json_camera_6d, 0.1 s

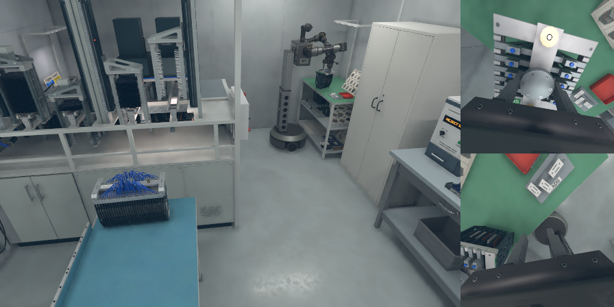R 1320 -1072 3667, 4 85 52, -45 48 -75, 40. L 1356 -1206 3923, 0 86 51, 60 41 -69, 62. Base. Camera 1252, -1 -86 -51
{"right": {"position": [1.320, -1.072, 3.667], "rotation": [0.894, 0.205, -0.399, -0.447, 0.482, -0.754], "gripper": 0.040}, "left": {"position": [1.356, -1.206, 3.923], "rotation": [0.802, -0.307, 0.512, 0.597, 0.407, -0.691], "gripper": 0.062}, "base": [0.000, 0.000, 0.000]}

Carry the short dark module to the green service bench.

{"right": {"position": [1.321, -1.071, 3.667], "rotation": [0.894, 0.206, -0.398, -0.447, 0.482, -0.754], "gripper": 0.040}, "left": {"position": [1.356, -1.207, 3.921], "rotation": [0.802, -0.307, 0.512, 0.597, 0.408, -0.691], "gripper": 0.052}, "base": [0.000, 0.000, 0.000]}
